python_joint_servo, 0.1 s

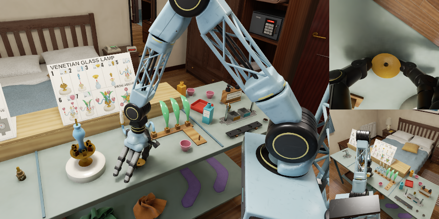R joints 11 38 3 123 2 19 -82, 592 -68 875, 1 4 -100, 32 95 4, 39, tips 0 -34 175, 30 118 163, 0 29 177, -30 118 163. Torso joints 567. Base. Camera 283 652 1651, 22 -81 -54, -96 -27 1
arm.servo_j([0.196, 0.667, 0.055, 2.138, 0.029, 0.336, -1.431])
arm.gripper.move(0.039)
arm.move_thumb(0.000, -0.034, 0.175)
arm.move_index(0.030, 0.118, 0.163)
arm.move_middle(0.000, 0.029, 0.177)
arm.move_ring(-0.030, 0.118, 0.163)
torso.move(0.567)
base.move(0.000, 0.000, 0.000)

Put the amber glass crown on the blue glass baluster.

arm.servo_j([0.193, 0.666, 0.051, 2.138, 0.038, 0.337, -1.438])
arm.gripper.move(0.024)
arm.move_thumb(0.000, -0.027, 0.174)
arm.move_index(0.030, 0.110, 0.169)
arm.move_middle(0.000, 0.020, 0.175)
arm.move_ring(-0.030, 0.110, 0.169)
